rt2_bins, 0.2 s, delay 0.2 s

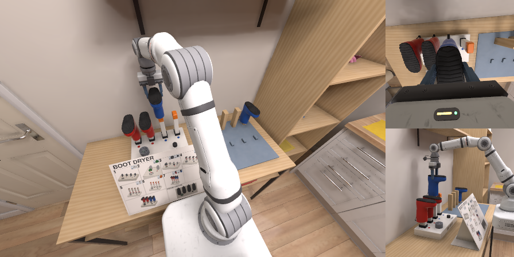R 643 144 401, 0 0 -100, 1 -100 0, 62. Base. Head -17 47. Camera 1 127 792, 65 -20 -73, -29 -96 0

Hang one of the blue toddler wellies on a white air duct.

0 128 128 102 128 128 128 133 128 128 128 128 128
